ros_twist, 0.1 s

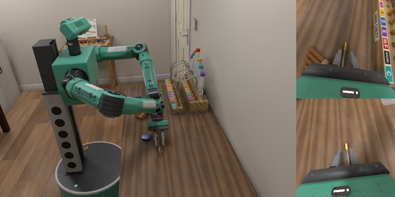R 520 -453 49, 0 -65 -76, -100 -2 2, 26. L 515 -44 45, 0 66 -75, 100 0 0, 26. Base. Camera 455 -1505 921, 2 87 -49, 100 -5 -6

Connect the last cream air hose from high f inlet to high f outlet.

right_twist: {linear: {x: -0.004, y: -0.039, z: -0.032}, angular: {x: -0.10, y: 0.01, z: -0.04}}
right_gripper: {position: 0.026}
left_twist: {linear: {x: 0.000, y: 0.044, z: -0.031}, angular: {x: 0.10, y: 0.00, z: 0.00}}
left_gripper: {position: 0.026}
cmd_vel: {linear: {x: 0.000, y: 0.000}, angular: {z: 0.00}}
